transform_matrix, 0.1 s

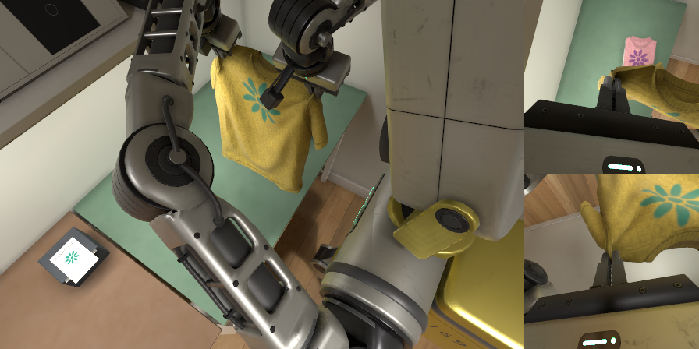R 291 -156 1237, 2 -49 -87, 100 4 0, 4. L 523 -147 1235, 24 -47 -85, -97 -14 -19, 4. Base. Camera 137 228 1595, 31 -41 -86, -81 -58 -2
right matrix: -0.034 0.999 0.023 0.291 0.873 0.041 -0.487 -0.156 -0.487 0.004 -0.873 1.237; gripper: 0.004
left matrix: 0.031 -0.971 0.239 0.523 -0.874 -0.142 -0.466 -0.147 0.486 -0.194 -0.852 1.235; gripper: 0.004
base: 0.000 0.000 0.000

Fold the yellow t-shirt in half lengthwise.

right matrix: -0.037 0.999 0.017 0.292 0.865 0.040 -0.500 -0.164 -0.500 -0.004 -0.866 1.237; gripper: 0.000
left matrix: 0.029 -0.970 0.242 0.524 -0.868 -0.145 -0.476 -0.155 0.496 -0.196 -0.846 1.235; gripper: 0.000
